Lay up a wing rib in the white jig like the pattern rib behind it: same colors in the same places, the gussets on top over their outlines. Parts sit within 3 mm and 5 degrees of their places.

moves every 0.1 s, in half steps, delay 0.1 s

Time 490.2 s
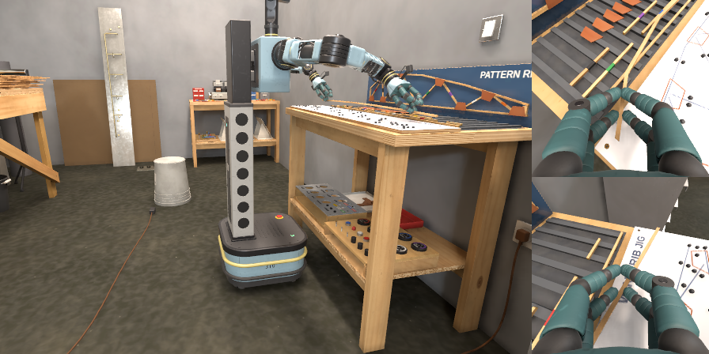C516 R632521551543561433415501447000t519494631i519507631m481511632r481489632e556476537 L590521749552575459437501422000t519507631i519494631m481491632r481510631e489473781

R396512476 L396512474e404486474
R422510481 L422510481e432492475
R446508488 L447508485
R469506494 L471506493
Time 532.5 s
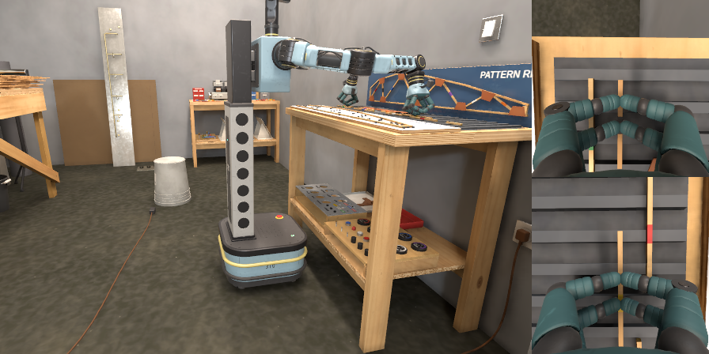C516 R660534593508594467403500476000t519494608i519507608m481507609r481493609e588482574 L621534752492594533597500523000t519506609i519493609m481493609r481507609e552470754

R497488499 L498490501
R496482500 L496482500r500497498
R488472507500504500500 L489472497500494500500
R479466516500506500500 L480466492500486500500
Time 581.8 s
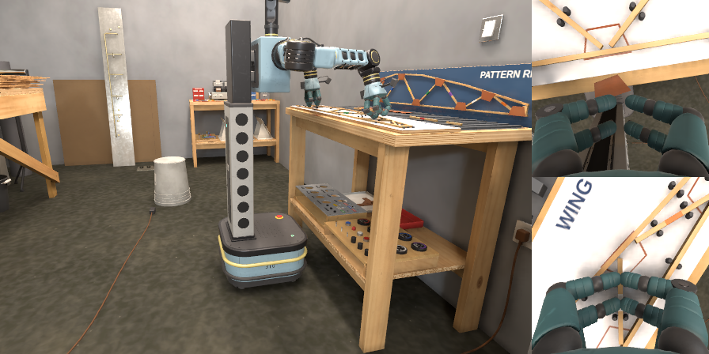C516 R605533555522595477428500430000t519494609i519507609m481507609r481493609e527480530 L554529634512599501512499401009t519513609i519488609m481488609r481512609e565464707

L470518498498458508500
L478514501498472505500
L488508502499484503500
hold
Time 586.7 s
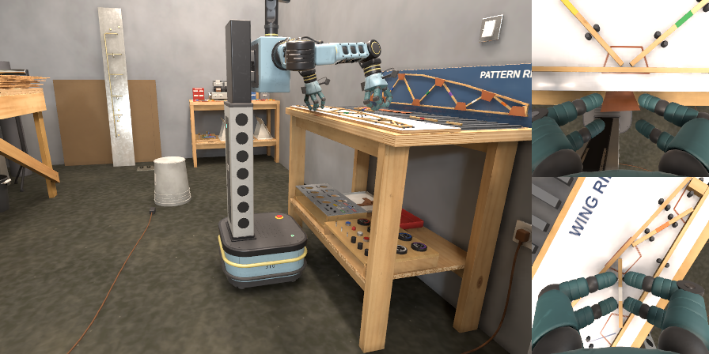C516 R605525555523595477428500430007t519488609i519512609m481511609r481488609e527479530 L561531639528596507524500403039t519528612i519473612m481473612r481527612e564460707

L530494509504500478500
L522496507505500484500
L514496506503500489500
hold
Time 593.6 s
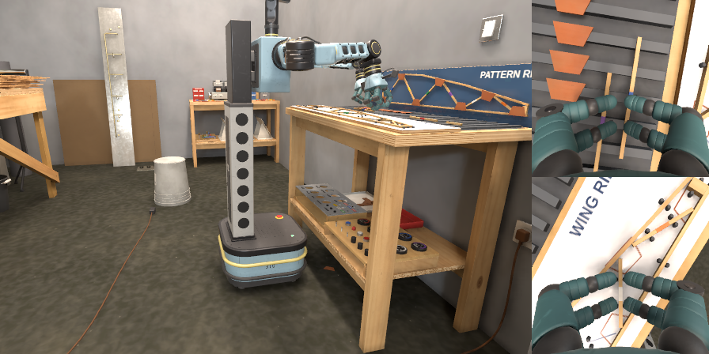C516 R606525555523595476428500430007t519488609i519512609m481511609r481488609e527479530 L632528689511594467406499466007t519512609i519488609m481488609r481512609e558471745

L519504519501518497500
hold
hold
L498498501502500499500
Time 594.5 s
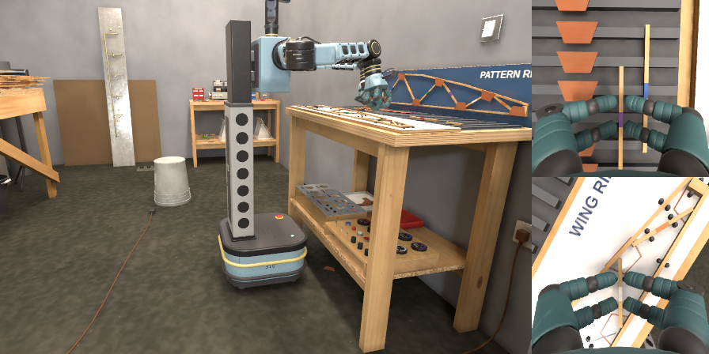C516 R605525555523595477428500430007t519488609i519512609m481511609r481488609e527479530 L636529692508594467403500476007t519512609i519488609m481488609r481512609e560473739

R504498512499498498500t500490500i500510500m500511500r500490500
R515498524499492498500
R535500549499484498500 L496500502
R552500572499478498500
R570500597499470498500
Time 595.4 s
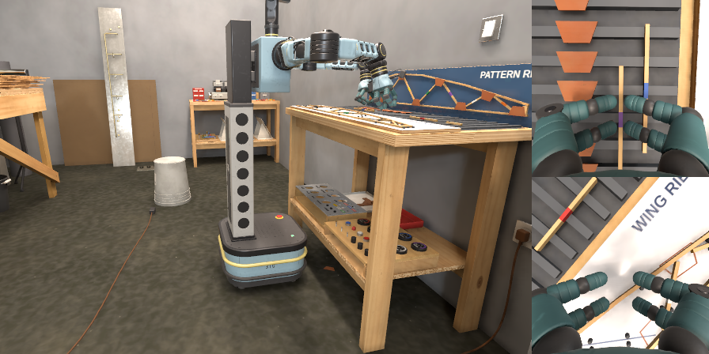C516 R621526575528594480445499417027t519478609i519522609m481522610r481478610e549472534 L636529692508594467403500476007t519512609i519488609m481488609r481512609e560473739

R589498625499460494500
R587498626501460493500
R587500626502460495500
R587500626502458495500
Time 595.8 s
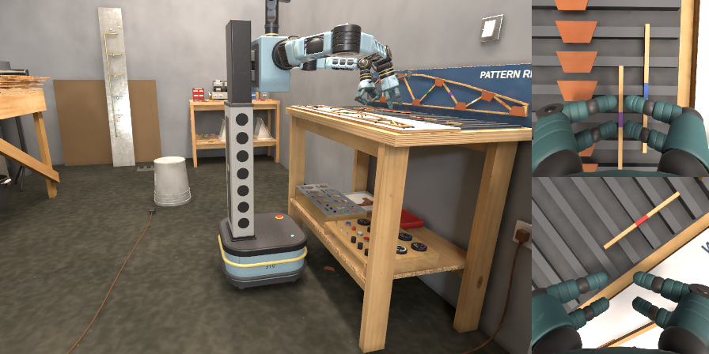C516 R637526595534593486465499406027t519478609i519522609m481522610r481478610e568466545 L636529692508594467403500476007t519512609i519488609m481488609r481512609e560473740

R588498627501458493500
R588498627501458493500e571490603
R588498627501460493500
R587500626502460492500
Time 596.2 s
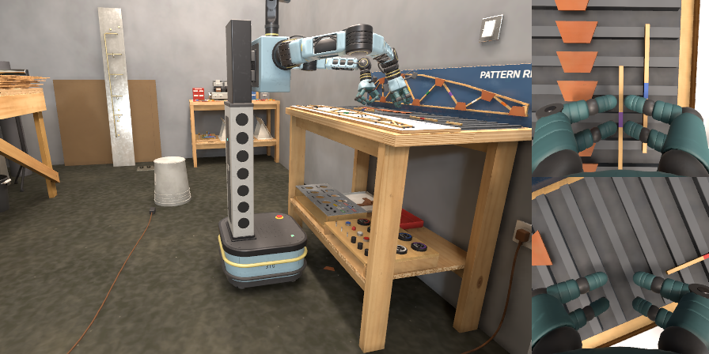C516 R652526616538593494487499401027t519478609i519522609m481522610r481478610e582464561 L636529692508594467403500476007t519512609i519488609m481488609r481512609e560473740

R585502625502460492500
R577506615502462492500
R568508602502468492500
R553506578502476495500
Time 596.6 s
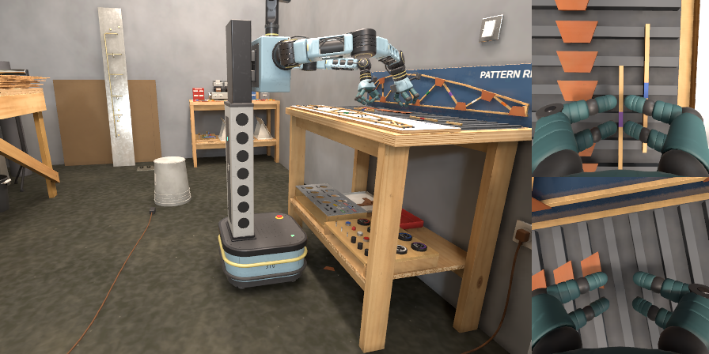C516 R666527637540592504510500400027t519478609i519522609m481522610r481478610e591466581 L636529692508594467403500476007t519512609i519488609m481488609r481512609e560473740

R535504554502482495500
R520500528
hold
R501498502
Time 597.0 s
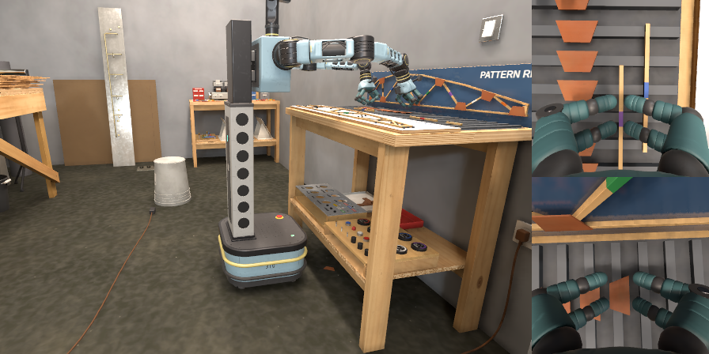C516 R674528648541591509522500402027t519478609i519522609m481522610r481478610e593469593 L636529692508594467403500476007t519512609i519488609m481488609r481512609e560473740

hold
hold
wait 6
R496498497
hold
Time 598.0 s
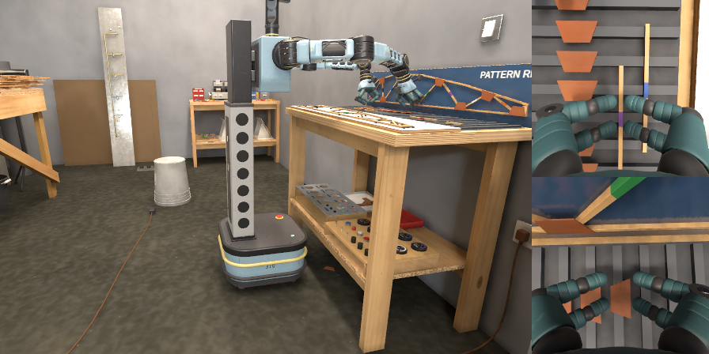C516 R674528648542590510522500402027t519478609i519522609m481522610r481478610e593469593 L636529692508594467403500476007t519512609i519488609m481488609r481512609e560473740

hold
hold
hold
R496510500 L497506499
R496522500 L496514497
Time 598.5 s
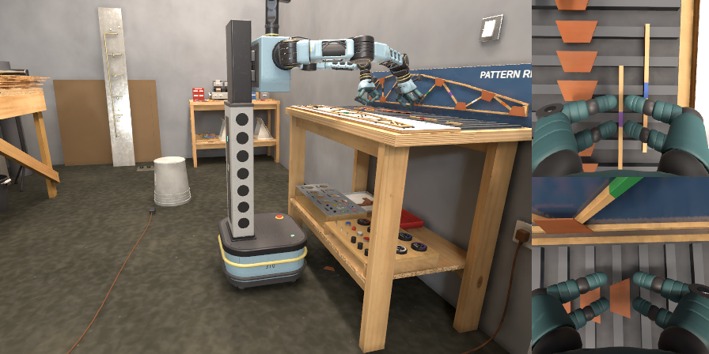C516 R674528648542590510522500402027t519478609i519522609m481522610r481478610e593469593 L636529692508594467403500476007t519512609i519488609m481488609r481512609e560473740

R495530498498498501500 L496520497
R495528498 L496520497
R496522500 L497516499
R496514500500500500500 L496512500
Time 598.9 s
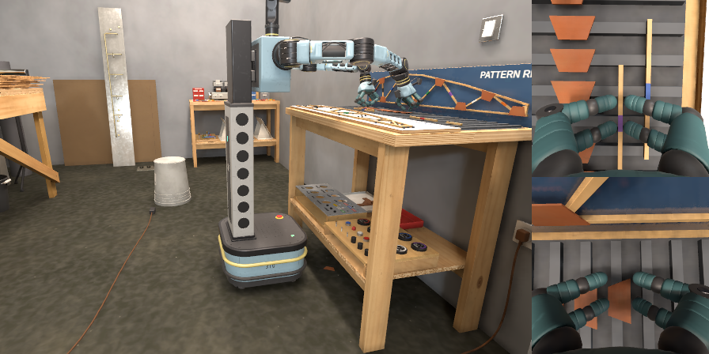C516 R674533648541591509523500403027t519478609i519522609m481522610r481478610e593471593 L636532692508594467403500476007t519512609i519488609m481488609r481512609e560474739

R496508500
hold
hold
hold
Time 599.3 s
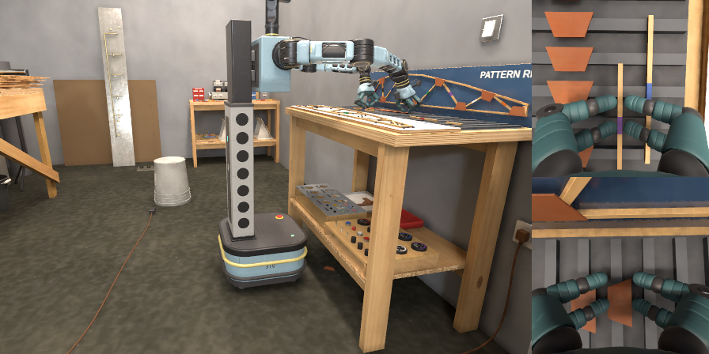C516 R674535648541591509523500403027t519478609i519522609m481522610r481478610e593472593 L636534692508594467403500476007t519512609i519488609m481488609r481512609e560475740

hold
hold
R498498501
Rt500505500i500495500m500495500r500505500 Lt500495500i500505500m500505500r500495500
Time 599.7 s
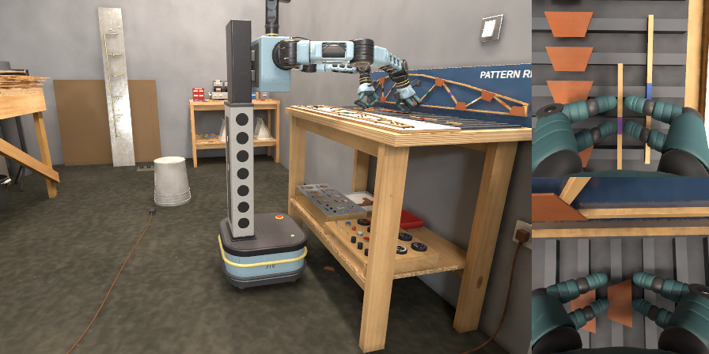C516 R674535648541591509523500403027t519478609i519522609m481522610r481478610e593472593 L636534692508594467403500476007t519512609i519488609m481488609r481512609e560475740

R498500501 L498500501
R497500499t500505500i500495500m500495500r500505500
Rt500505500i500495500m500495500r500500499 L497502499t500496500i500505500m500505500r500495500
R497498499t500504500i500495500m500495500 Lt500499499i500502499m500501499r500499499
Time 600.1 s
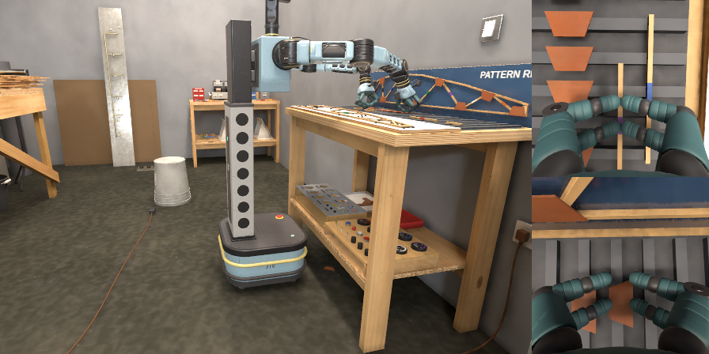C516 R674535648541591509523500403017t519483609i519517609m481519610r481482610e593472594 L636534692508594467403500476000t519507609i519493609m481493609r481507609e560475739

Rt500501499i500498498m500497498r500503498 L497500499t500497498i500504497m500504497r500496497
R498494501t500501498i500497497m500496496r500507497 Lt500499499i500502498m500502498r500498498
R498484501t500502497i500496496m500494495r500510495 L498496501
R491472500500498500500m500493495 L498492501t500499500i500502499
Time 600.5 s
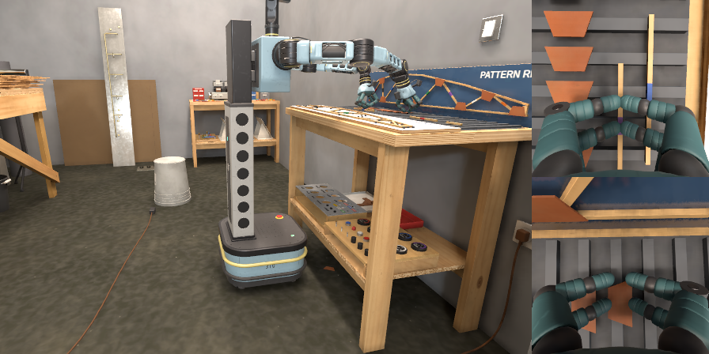C516 R674534648541591509523500403011t519486608i519513608m481518610r481482609e593472594 L636534692508594467403500476000t519506609i519494609m481493608r481507608e560475739

R479462500500492500500 L497486499
R456460498500482500500 L490476498500502500500t500498499
R430466497500468500500 L480468497500506500500
R401478496500454500500 L462466493500512500500
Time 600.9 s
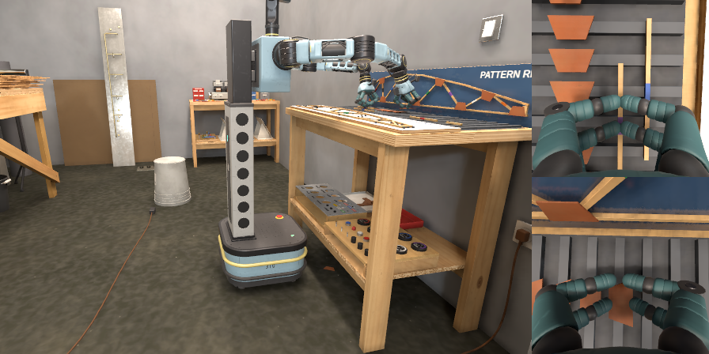C516 R670529648541591512529500404006t519488606i519510605m481518610r481482609e593469590 L635532692508594467403500477000t519506609i519493609m481493608r481507608e560474740

R377488495501444502500 L439472487500520500500
R361496495501438502500 L415482482500528500500
R354498494501434502500e464498411 L396490479498534501500
R350498496499432503500e460498417 L383496476498538501500t500499499m500503499r500497499e465492553
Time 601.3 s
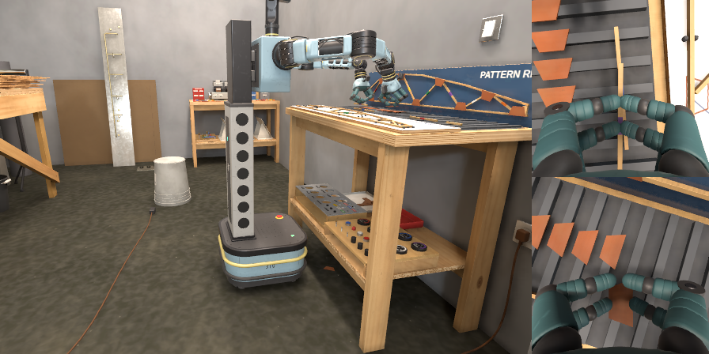C516 R650527648536590524557499418006t519488606i519510605m481518610r481482609e589467574 L625527689505594467401501488000t519506609i519493609m481493608r481507608e557472746

R350500496499432503500e460498429 L376498476498542501500
R350500494499432503500 L374500477499542503500
R349500492499432503500 L374500477499542503500i500502498
R348500491500430504500 L374500477499542503500t500499499
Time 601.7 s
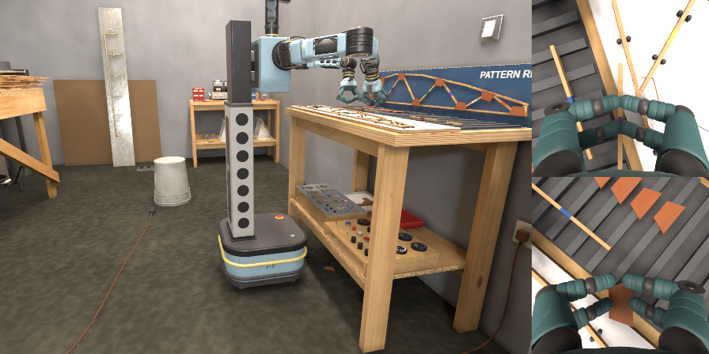C516 R626527647525590535583499445006t519488606i519510605m481518610r481482609e581467560 L605527685498594466401501511000t519506609i519493609m481493609r481507609e551470755

R348500491500430504500 L374502477501542502500
R352502491499434503500 L380502478501542502500i500501499e480498522
R364502491499440503500 L389502480499538503500t500500499e483498518
R389502491499450503500 L407502484499532503500e487496514
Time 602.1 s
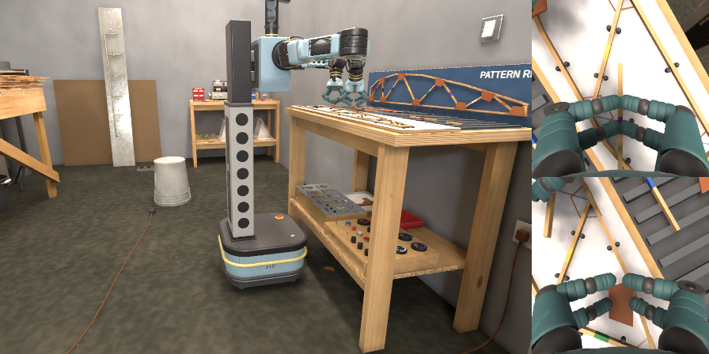C516 R601527646510591541598499480006t519488606i519510605m481518610r481482609e574468551 L585527681490594468406502534000t519506608i519493609m481493609r481507609e546471761

R419504493499464503500 L433502488499522503500
R448502496499476503500 L458502493501514502500t500499500
R472502499
Li500502499
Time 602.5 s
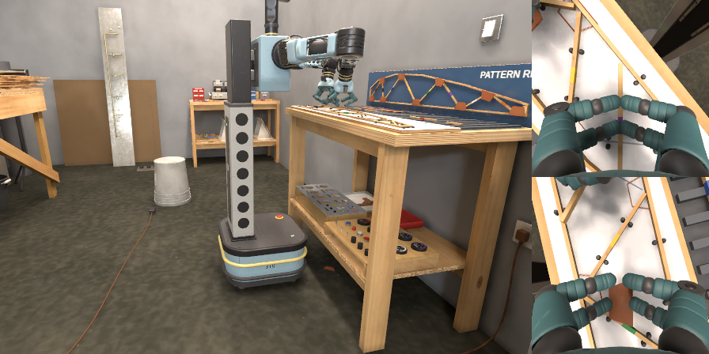C516 R588527645501591542600499500006t519488606i519510605m481518610r481482609e571469547 L575528679486594469411501545000t519507608i519493608m481493609r481507609e545470763

L496500500
hold
hold
hold
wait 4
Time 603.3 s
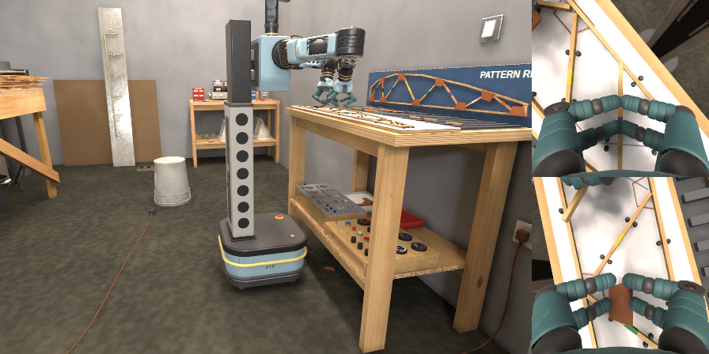C516 R587527645499591542600500501006t519488606i519510605m481518610r481482609e571469547 L574528679485594470411501546000t519507609i519493609m481493609r481507609e545470762

hold
hold
hold
Lt500498499i500502499m500502498r500498498
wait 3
B500497500
Lt500499500 B500490500
B500480500
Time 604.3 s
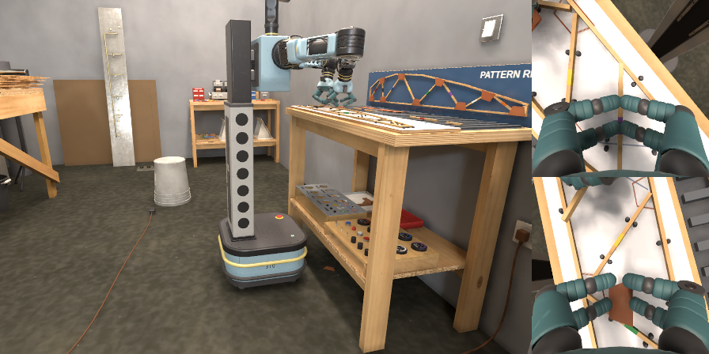C516 R587527644499591542600500501006t519488606i519510605m481518610r481482609e571469547 L574528679485594470411501546000t519506609i519493609m481493609r481507609e545470762

B500470500
Lt500499499 B500462500
B500454501
B500448501
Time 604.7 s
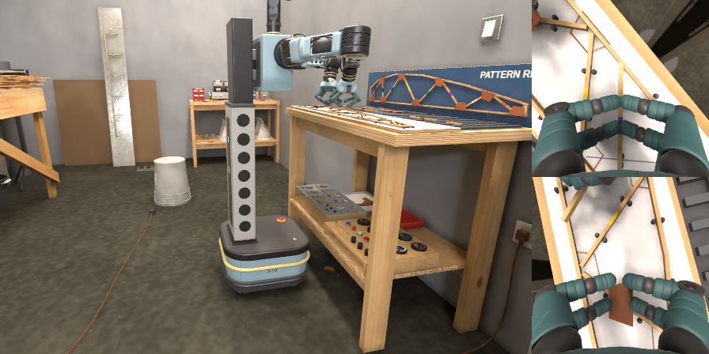C516 R590527633499591542600500501006t519488606i519510605m481518610r481482609e573469536 L577528668485594470411501546000t519506609i519493609m481493609r481507609e548470751

B500443501
B501439500
B501435500
Li500501499 B500434500
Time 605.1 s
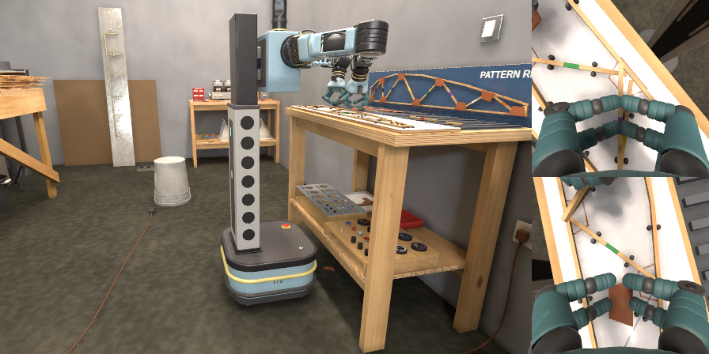C516 R596527610499591542600500502006t519488606i519510605m481518610r481482609e580469513 L582528645485594470411501545000t519506609i519493609m481493609r481507609e553470728

B500434501
B500436501
B500439501
B500444500
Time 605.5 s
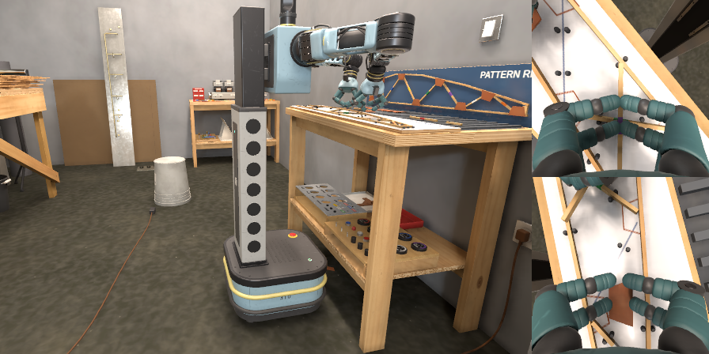C516 R603527582499591542600500502006t519488606i519510605m481518610r481482609e586469485 L589528617485594470411500545000t519506609i519493609m481493609r481507609e560470700

B500450500
B500457500
B500464501
B501473501
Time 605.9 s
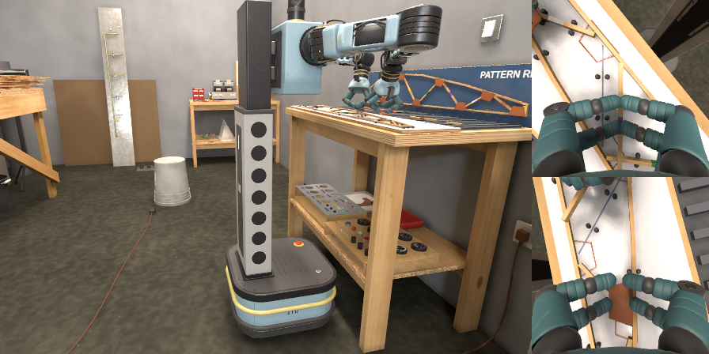C516 R608527561499591542600500502006t519488606i519510605m481518610r481482609e592469464 L595528596485594470411500545000t519506609i519493609m481493609r481507609e565470679

Li500502499 B500482500
B500492500
hold
hold
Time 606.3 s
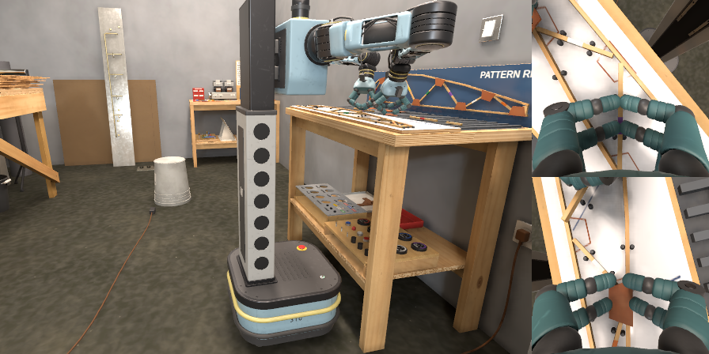C516 R610527553499591542600500502006t519488606i519510605m481518610r481482609e594469456 L597528587485594470411500545000t519506609i519493609m481493609r481507609e567470671

hold
hold
hold
hold
